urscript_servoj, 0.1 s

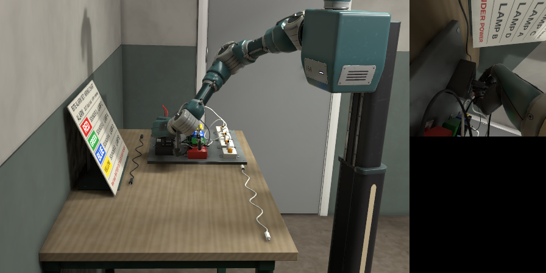R joints 50 59 -93 91 6 -94 64, 442 -485 47, -33 -79 -51, 91 -41 4, 0, tips 15 37 105, 19 57 108, 6 45 63, -10 43 56, -22 42 51. Torso joints 809. Base. Camera 774 1262 591, -26 -92 -29, -97 26 3
servoj([0.8675, 1.0320, -1.6306, 1.5946, 0.1110, -1.6386, 1.1092])
rq_move(255)
set_thumb([0.015, 0.037, 0.105])
set_index([0.019, 0.057, 0.108])
set_middle([0.006, 0.045, 0.063])
set_ring([-0.010, 0.043, 0.056])
set_little([-0.022, 0.042, 0.051])
set_torso([0.809])
set_base([0.000, 0.000, 0.0000])

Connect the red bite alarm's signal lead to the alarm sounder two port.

servoj([0.8663, 1.0280, -1.6326, 1.5879, 0.1123, -1.6345, 1.1056])
rq_move(254)
set_thumb([0.019, 0.041, 0.103])
set_index([0.020, 0.054, 0.104])
set_middle([0.007, 0.043, 0.070])
set_ring([-0.010, 0.041, 0.061])
set_little([-0.021, 0.041, 0.054])
set_base([0.000, 0.000, 0.0002])
